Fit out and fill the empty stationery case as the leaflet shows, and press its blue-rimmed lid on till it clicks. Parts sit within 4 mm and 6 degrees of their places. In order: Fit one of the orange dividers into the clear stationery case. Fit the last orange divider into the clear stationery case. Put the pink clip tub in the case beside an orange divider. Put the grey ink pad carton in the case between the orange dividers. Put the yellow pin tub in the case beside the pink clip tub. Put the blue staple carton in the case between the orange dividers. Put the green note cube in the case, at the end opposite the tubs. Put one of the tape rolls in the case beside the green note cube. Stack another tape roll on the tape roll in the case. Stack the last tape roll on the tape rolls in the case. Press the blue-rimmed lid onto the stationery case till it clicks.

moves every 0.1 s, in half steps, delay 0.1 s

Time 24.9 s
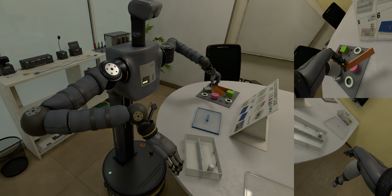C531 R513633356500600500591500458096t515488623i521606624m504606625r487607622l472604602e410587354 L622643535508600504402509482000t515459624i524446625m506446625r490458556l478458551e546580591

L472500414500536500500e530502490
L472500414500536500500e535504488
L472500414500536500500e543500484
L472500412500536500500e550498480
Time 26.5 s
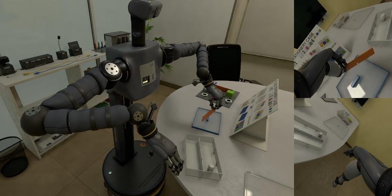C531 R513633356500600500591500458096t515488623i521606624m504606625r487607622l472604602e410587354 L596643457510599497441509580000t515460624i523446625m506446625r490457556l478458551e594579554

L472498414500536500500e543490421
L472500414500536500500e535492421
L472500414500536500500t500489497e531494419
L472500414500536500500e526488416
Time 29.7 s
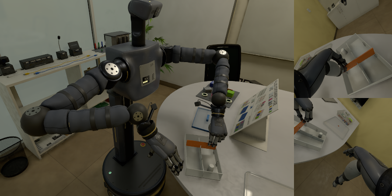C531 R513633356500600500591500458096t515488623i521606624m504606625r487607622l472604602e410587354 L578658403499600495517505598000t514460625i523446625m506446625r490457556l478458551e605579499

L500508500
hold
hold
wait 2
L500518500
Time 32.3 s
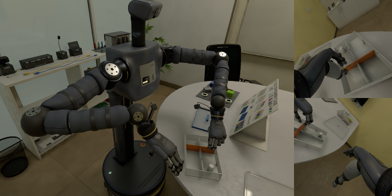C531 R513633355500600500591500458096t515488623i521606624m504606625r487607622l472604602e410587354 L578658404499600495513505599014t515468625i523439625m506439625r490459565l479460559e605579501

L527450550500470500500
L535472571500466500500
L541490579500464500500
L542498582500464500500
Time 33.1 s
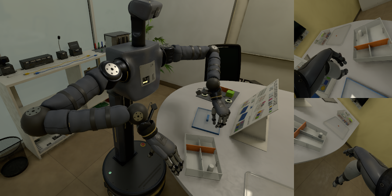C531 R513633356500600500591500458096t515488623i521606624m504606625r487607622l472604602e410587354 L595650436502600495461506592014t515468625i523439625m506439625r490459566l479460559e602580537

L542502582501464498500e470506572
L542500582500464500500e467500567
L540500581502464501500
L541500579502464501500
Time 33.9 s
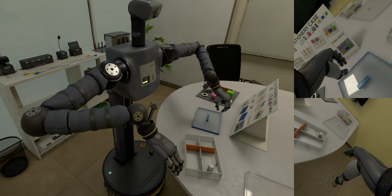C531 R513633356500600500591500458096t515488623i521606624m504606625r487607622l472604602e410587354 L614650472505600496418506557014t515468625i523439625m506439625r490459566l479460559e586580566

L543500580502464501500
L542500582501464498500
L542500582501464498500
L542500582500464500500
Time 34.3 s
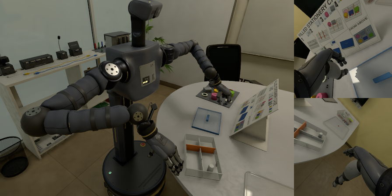C531 R513633356500600500591500458096t515488623i521606624m504606625r487607622l472604602e410587354 L624650490506600498406506532014t515468625i523439625m506439625r490459566l479460559e577580574

L543500580500464500500
L543500580502464501500
L543500580502464501500
Re502500501 L542500582500464500500e479504514
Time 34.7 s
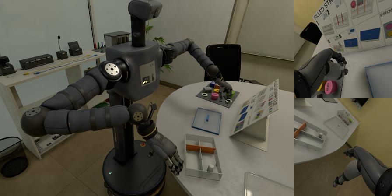C531 R513633356500600500591500458096t515488623i521606624m504606625r487607622l472604602e410587354 L634650508506600500400506505014t515468625i523439625m506439625r490459566l479460559e572579579

L540500581500464500500e482506511
L541500579501464498500
L543500580501464498500
L542500582502462501500
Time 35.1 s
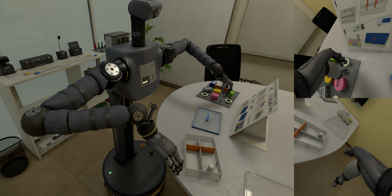C531 R513633356500600500591500458096t515488623i521606624m504606625r487607622l472604602e410587354 L643650526506600501403506478014t515468625i523439625m506439625r490459566l479460559e568579581

L542500582502462501500
L543500580500464500500
L543500580500464500500
L543500580501464498500
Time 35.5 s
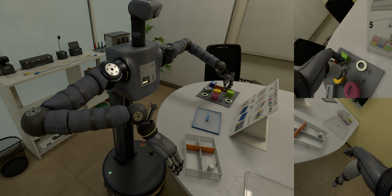C531 R513633356500600500591500458096t515488623i521606624m504606625r487607622l472604602e410587354 L653650544504600503413505451014t515468625i523439625m506439625r490459566l479460559e569579580

L543500580502464499500
L541500579502464501500
L539504577500466500500
L537512572501468498500
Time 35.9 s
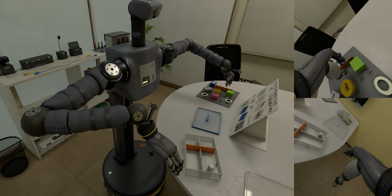C531 R513633356500600500591500458096t515488623i521606624m504606625r487607622l472604602e410587354 L662651562503600504429505429014t515468625i523439625m506439625r490459566l479460559e574579577

L525522549501476498500
L512528522502488501500
L504520507
L501506502501500498500
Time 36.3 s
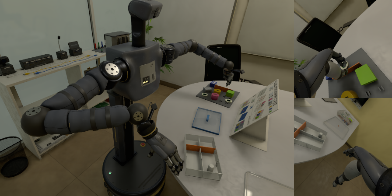C531 R513633356500600500591500458096t515488623i521606624m504606625r487607622l472604602e410587354 L666656569503600505438506422014t515468625i523439625m506439625r490459566l479460559e578580574

hold
hold
hold
L500512500
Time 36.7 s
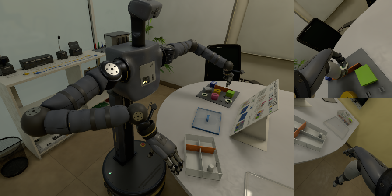C531 R513633356500600500591500458096t515488623i521606624m504606625r487607622l472604602e410587354 L666656569504600505438506422014t515468625i523439625m506439625r490459566l479460559e578580574

L500524500
L500530500499500502500
L500530500t500495500i500503500m500504500
L500522500t500494500i500504500m500505500
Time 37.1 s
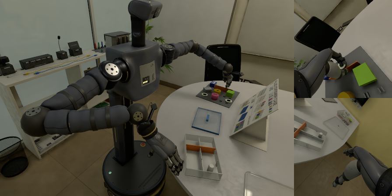C531 R513633356500600500591500458096t515488623i521606624m504606625r487607622l472604602e410587354 L666662569503600505438505422012t515467625i523440625m506440625r490459566l479460559e580580572

L501514498t500494500i500504500m500505500
L498508499t500494500i500504500m500505500
L498504501t500494500i500504500m500505500
L499502502t500497500i500504500m500503500
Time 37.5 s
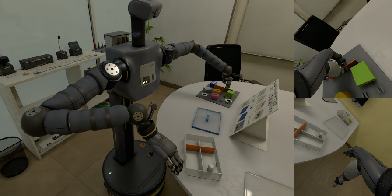C531 R513633356500600500591500458096t515488623i521606624m504606625r487607622l472604602e410587354 L666664569503600505438505422001t515461625i524445625m506445626r490459566l479460559e581581571

Lt500497499i500501500m500501499
Lt500492497i500502499m500503498
Lt501488495i499503498m500505497r500500497l500500498
L500498500t501487495i499505498m499506497l501500497
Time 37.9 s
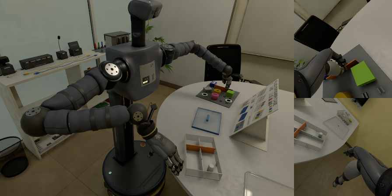C531 R513633356500600500591500458096t515488623i521606624m504606625r487607622l472604602e410587354 L666664569503600505438505422000t515459625i524445625m507446626r490459565l479460559e581581571

L500482500r500500497
L500460500i499506498m499506497r500500497l501499498
L499440498l500500498
L496430493r500500497l500500498
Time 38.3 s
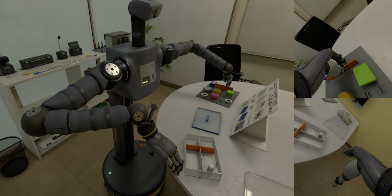C531 R513633356500600500591500458096t515488623i521606624m504606625r487607622l472604602e410587354 L666656569503600504438505422000t515459624i524445625m506446625r490460561l479460555e578580574

L485432474502512501500
Re499500502 L473442452502526501500r500499497l500499498e462502528
L461466430500534500500e462508528
L452488416500536500500
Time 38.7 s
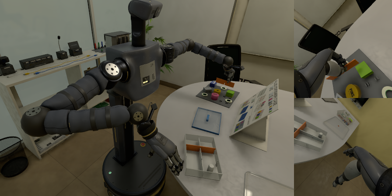C531 R513633356500600500591500458096t515488623i521606624m504606625r487607622l472604602e410587354 L660644559504600505426506433000t515459624i524445625m506446625r490459558l478459553e571580579

L447500413502536501500r500499498l500499498
L448500409500536500500
L448500411500536500500
L449500413500538500500
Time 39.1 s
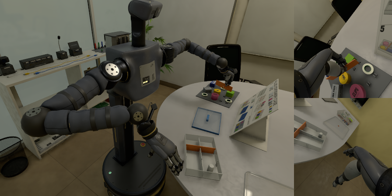C531 R513633356500600500591500458096t515488623i521606624m504606625r487607622l472604602e410587354 L648644539506600505411507456000t515459624i524445625m506446625r490458556l478458551e567579582

L449502413500538500500
L448500411500536500500
L448500411502536501500
L450500411502536501500e514504490
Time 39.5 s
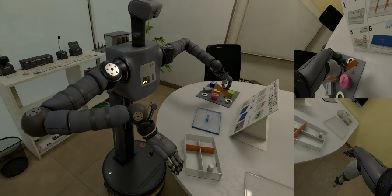C531 R513633356500600500591500458096t515488623i521606624m504606625r487607622l472604602e410587354 L637644520508600504402508483000t515459624i524445625m506446625r490458556l478458551e568578582

L450500411500536500500e519504487
L450500411500536500500e525502480
L450500411500536500500e532500478
L449500413500536500500e535502473
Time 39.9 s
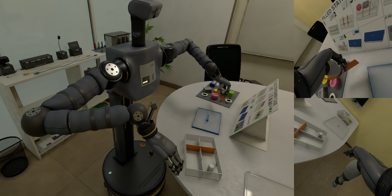C531 R513633356500600500591500458096t515488623i521606624m504606625r487607622l472604602e410587354 L625644500509600503401509511000t515459624i524445625m506446625r490458556l478458551e573579578

L447500413502536501500
L448500411502536501500
L450500411500536500500
L450500411500536500500
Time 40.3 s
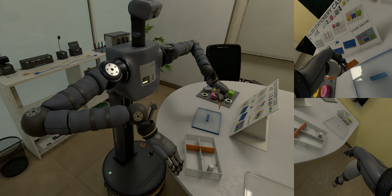C531 R513633356500600500591500458096t515488623i521606624m504606625r487607622l472604602e410587354 L615644483510600502406508534000t515459624i524445625m506446625r490458556l478458551e581580571

L449500413500536500500e550500444
L449500413500536500500e550494438
L450500411500536500500t501489496i498507497r500499500
L450500411502536501500
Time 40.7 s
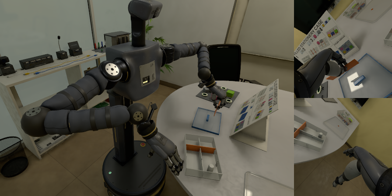C531 R513633356500600500591500458096t515488623i521606624m504606625r487607622l472604602e410587354 L602644461510599499422508562000t515459624i524446625m506446625r490458556l478458551e594580554

L449500413502536501500
L450498411500536500500
L450500411500536500500e534496416
L449500413500536500500
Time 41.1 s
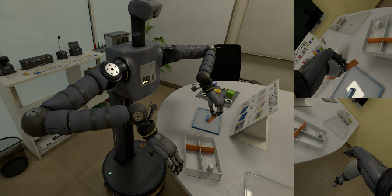C531 R513633356500600500591500458096t515488623i521606624m504606625r487607622l472604602e410587354 L590644442510600498442507581000t515459624i523446625m506446625r490457556l478458551e602580536

L449498413500536500500
L448500411500536500500
L450500411500536500500e511494409
L449500413500536500500e506490412
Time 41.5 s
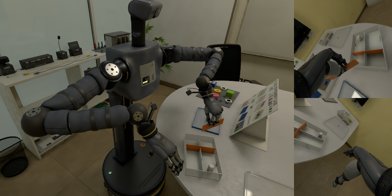C531 R513633356500600500591500458096t515488623i521606624m504606625r487607622l472604602e410587354 L579644422509600496466507594000t515459624i523446625m506446625r490457556l478458551e606579516

L449498413500536500500e500492412
L449500413500536500500e495494413
L450498411500536500500e491492414
L451502414500536500500e483490413
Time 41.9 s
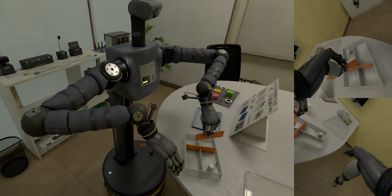C531 R513633356500600500591500458096t515488623i521606624m504606625r487607622l472604602e410587354 L567644403508600495493506600000t515460624i523446625m506446625r490457556l478458551e604577495

L454510419500534500500
L460522431500530500500
L475530457500520500500
L491532483498510499500
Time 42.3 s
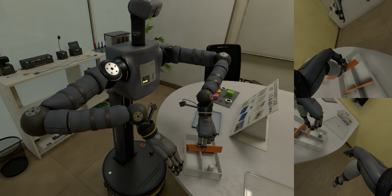C531 R513633355500600500591500458096t515488623i521606624m504606625r487607622l472604602e410587354 L558648389507600494514505599000t515459624i523446625m506446625r490457556l478458551e601577482

L499522498
L501508502
hold
hold
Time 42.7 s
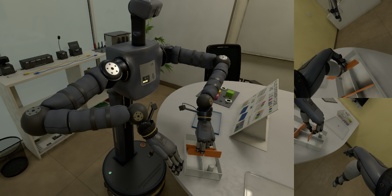C531 R513633356500600500591500458096t515488623i521606624m504606625r487607622l472604602e410587354 L558651388507600493517506598000t515460624i523446625m506446625r490457556l478458551e599580480

hold
hold
L500506500500502500500
L496512499500504500500
L494510500
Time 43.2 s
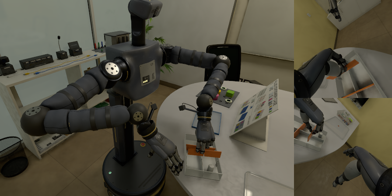C531 R513633356500600500591500458096t515488623i521606624m504606625r487607622l472604602e410587354 L558652387507600493517506598000t515460624i523446625m506446625r490457556l478458551e599580480

L496506501
L498504501499500502500
L498504501501500502500
L502504501503500505500
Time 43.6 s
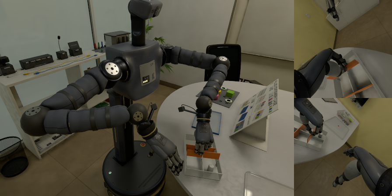C531 R513633355500600500591500458096t515488623i521606624m504606625r487607622l472604602e410587354 L557654387506600493518506598000t515460624i523446625m506446625r490457556l478458551e599582480

L504504499501500509500
L505506497500500508500
L504508499500500506500
L504510501
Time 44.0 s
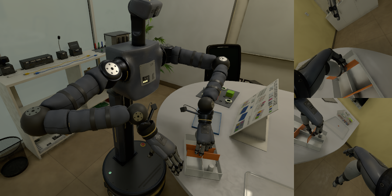C531 R513633355500600500591500458096t515488623i521606624m504606625r487607622l472604602e410587354 L557655387501600494518506598000t515460624i523446625m506446625r490457556l478458551e599583480

L502512501
L500514500
L500514500
L500508500
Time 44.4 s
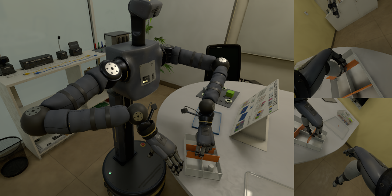C531 R513633355500600500591500458096t515488623i521606624m504606625r487607622l472604602e410587354 L558658387500600494518506598000t515460624i523446625m506446625r490457556l478458551e599585480

hold
hold
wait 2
L499486502e501486498
L499476502e501476496
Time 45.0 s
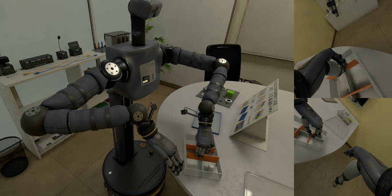C531 R513633355500600500591500458096t515488623i521606624m504606625r487607622l472604602e410587354 L558659387500600494518506598000t515460624i523446625m506446625r490457556l478458551e599584480

Re500502500 L500482500e502484499
hold
hold
hold
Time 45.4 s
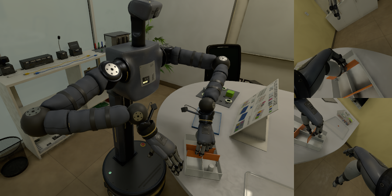C531 R513633355500600500591500458096t515488623i521606624m504606625r487607622l472604602e410587354 L557655387500600494518506598000t515460624i523446625m506446625r490457556l478458551e599582480

hold
L500500500502502501500
L502502501501502502500
L502504499
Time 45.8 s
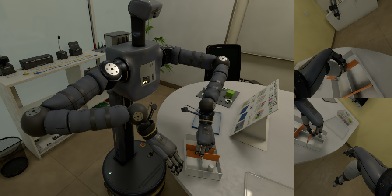C531 R513633355500600500591500458096t515488623i521606624m504606625r487607622l472604602e410587354 L558656387499600495519505598000t515460624i523446625m506446625r490457556l478458551e599581480

L502506501
L499508502
L500510500
L500512500
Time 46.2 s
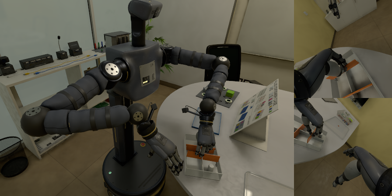C531 R513633356500600500591500458096t515488623i521606624m504606625r487607622l472604602e410587354 L558657387499600495519505598000t515460624i523446625m506446625r490457556l478458551e599582480

L500512500
L500508500
hold
hold
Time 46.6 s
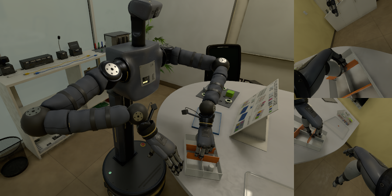C531 R513633356500600500591500458096t515488623i521606624m504606625r487607622l472604602e410587354 L558659387499600495519505598000t515460624i523446625m506446625r490457556l478458551e599584480

hold
hold
L500486500
L500476500
L499482502
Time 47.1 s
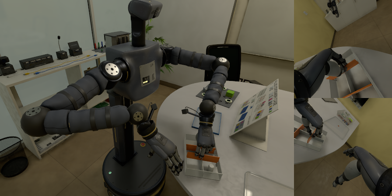C531 R513633355500600500591500458096t515488623i521606624m504606625r487607622l472604602e410587354 L558657387499600495519505598000t515460624i523446625m506446625r490457556l478458551e599582480

L499494502
hold
hold
hold
L501498498502502501500
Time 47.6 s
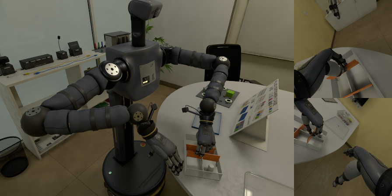C531 R513633355500600500591500458096t515488623i521606624m504606625r487607622l472604602e410587354 L558656387499600495519505598000t515460624i523446625m506446625r490457556l478458551e600582480

L501498496
L501500498501502502500
L500504500
L500508500
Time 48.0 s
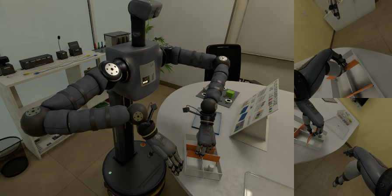C531 R513633355500600500591500458096t515488623i521606624m504606625r487607622l472604602e410587354 L558656387497600496520504598000t515460624i523446625m506446625r490457556l478458551e599581479

L500512500
L500514500
L500514500t500488496m500505498
hold
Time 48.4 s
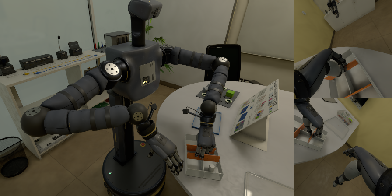C531 R513633356500600500591500458096t515488623i521606624m504606625r487607622l472604602e410587354 L558659387497600496520504598000t515460624i523446625m506446625r490457556l478458551e599583479

hold
hold
hold
hold
L500486500
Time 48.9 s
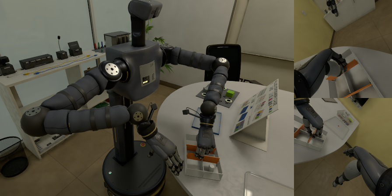C531 R513633355500600500591500458096t515488623i521606624m504606625r487607622l472604602e410587354 L558659387497600496520504598000t515460625i523446625m506446625r490457556l478458551e599583479

L499476502
L499482502
L500494500
hold
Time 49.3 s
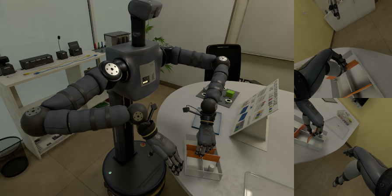C531 R513633356500600500591500458096t515488623i521606624m504606625r487607622l472604602e410587354 L558656387497600496520504598000t515460625i523446625m506446625r490457556l478458551e599582480

hold
hold
L500498500
L502496499499500502500
L502498499
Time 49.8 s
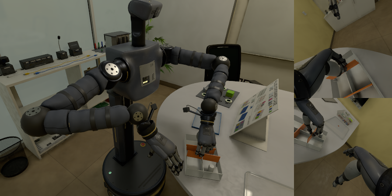C531 R513633356500600500591500458096t515488623i521606624m504606625r487607622l472604602e410587354 L558656387497600496520505598000t515460625i523446625m506446625r490457556l478458551e599581480

L500504500
L500508500
L500510500e499502498
L500514500t502488496e499504498
